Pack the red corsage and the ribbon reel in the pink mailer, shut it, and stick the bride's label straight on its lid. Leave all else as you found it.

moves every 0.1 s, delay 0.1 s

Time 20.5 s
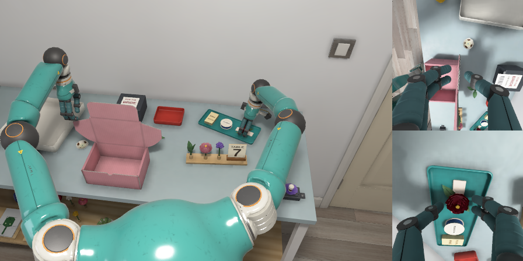C546 R554758508483598507462500408047t500468645i512532646m488532646e572680433 L386706474500600500512500599024t500521646i512480647m488480647e380663401

Rt500503500i500498500m500498500
Rt500505498i500496499m500497499
Rt500504498
Rt500506499i500494499m500496500
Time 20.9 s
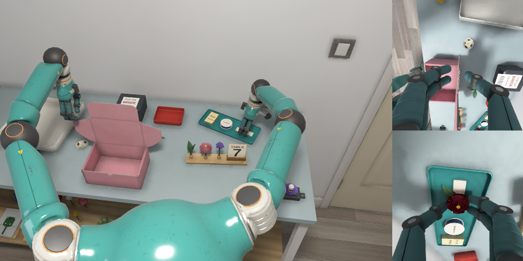C546 R554758508483598507462500408035t500473645i512527647m488525646e572680432 L386706474500600500512500599024t500521646i512480647m488480647e380663401

Rm500497500
hold
hold
R500485499501500500500
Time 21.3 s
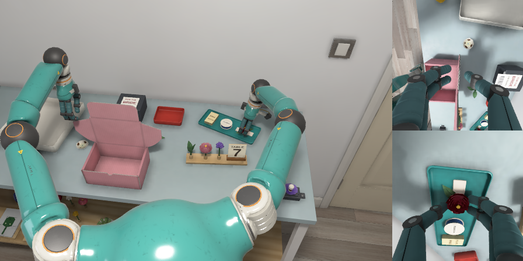C546 R554758508483598507462500408034t500474646i512527647m488524646e572680432 L386706474500600500512500599024t500521646i512480647m488480647e380663401

R499469496502500500500
R495457488505501500500
R490455479507501499500
R484459469508501499500
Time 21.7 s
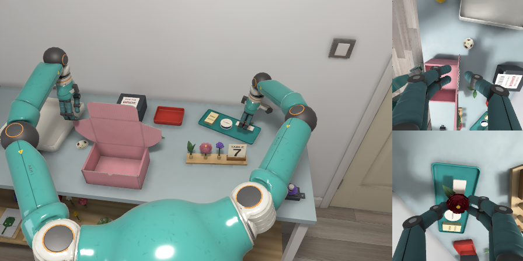C546 R553744504483598512461505408034t500474646i512527647m488524646e578672428 L386706474500600500512500599024t500521646i512480647m488480647e380663401

R477467462507501500500
R471474458507502500500
R467479458506502500500
R464484459505502500500
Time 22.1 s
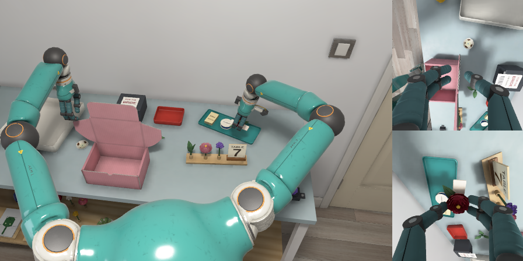C546 R542730489485596524459516410034t500474646i512527647m488524646e590661415 L386706474500600500512500599024t500521646i512480647m488480647e380663401

R461487461505502500500e504490491
R458489462504503501500e497489498
R456490464503504501500e491489505
R455492468502504501500e484490512
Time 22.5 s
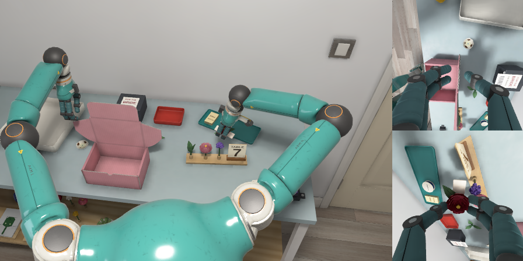C546 R525725472486594532455523414034t500474646i512527647m488524646e593656411 L386706474500600500512500599024t500521646i512480647m488480647e381663401

R454492471502504501500
R452493473501504501500
R450493476500505502500
R449494479498506502500e459487524
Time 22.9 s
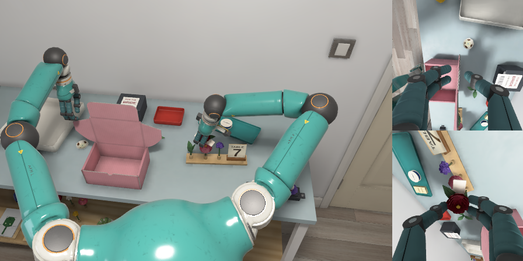C546 R505721460487593536450525417034t500474646i512527647m488524646e583652418 L386706474500600500512500599024t500521646i512480647m488480647e380663401

R448494482498506502500e453487523
R446495485497506502500e448488521
R446497488497506503500e447492518
R446498490496506503500e448496515
